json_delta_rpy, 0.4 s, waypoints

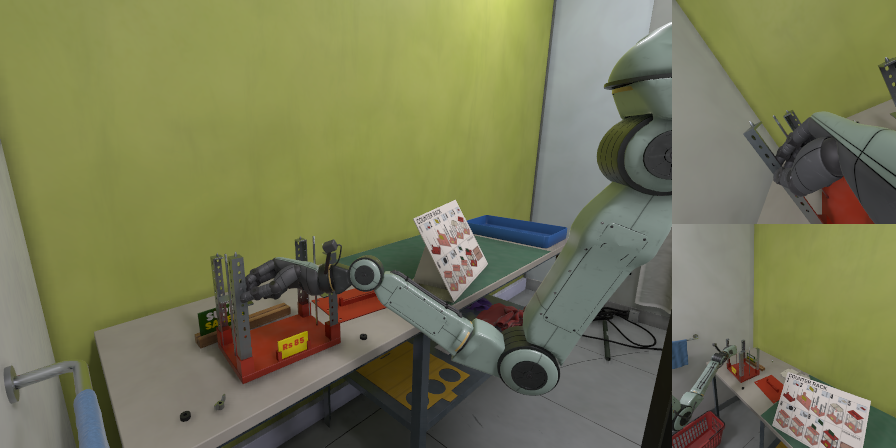R 775 -21 211, 73 60 -32, 66 -74 12, 0, tips 19 48 148, 30 66 150, 8 64 149, -13 52 67. Base. Camera 447 618 528, 19 -95 -24, -98 -19 -2

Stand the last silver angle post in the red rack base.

{"arm": {"position": {"x": -0.9, "y": 0.2, "z": -9.3}, "thumb": {"thumb_x": 0.0, "thumb_y": 14.0, "thumb_z": -5.0}, "index": {"index_x": -1.1, "index_y": -6.3, "index_z": -2.2}, "middle": {"middle_x": -0.9, "middle_y": -8.1, "middle_z": -4.4}, "ring": {"ring_x": 0.0, "ring_y": 0.0, "ring_z": -0.1}}}
